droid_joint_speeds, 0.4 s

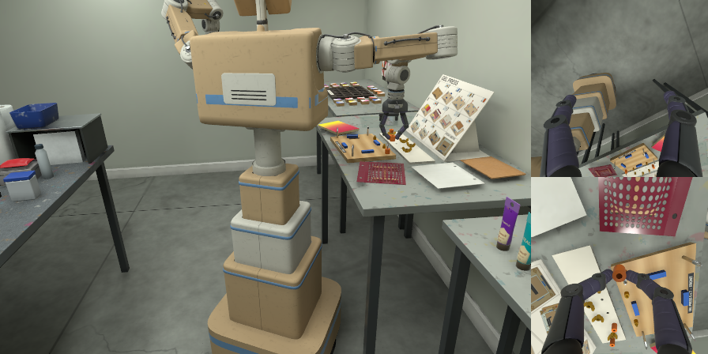R joints 104 72 -115 124 -77 -4 41, 278 -411 930, 0 0 -100, -17 99 0, 15, tips 0 -17 146, 0 15 147. L joints 144 42 -143 89 -79 37 -64, 391 431 1129, 0 0 -100, 99 -12 0, 126, tips 0 75 146, 0 -74 147. Torso joints 554. Base. Camera -1232 -573 1412, 83 40 -40, 41 -91 -6

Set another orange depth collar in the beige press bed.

[0.00, 0.01, 0.00, -0.02, 0.01, 0.00, -0.03, 1.00, 0.000, 0.000, 0.000, 0.000, 0.000, 0.000, -0.01, -0.02, 0.01, -0.01, 0.00, 0.01, 0.01, 0.00, 0.000, 0.000, 0.000, 0.000, 0.000, 0.000, 0.000, -0.034, 0.215, -0.150]
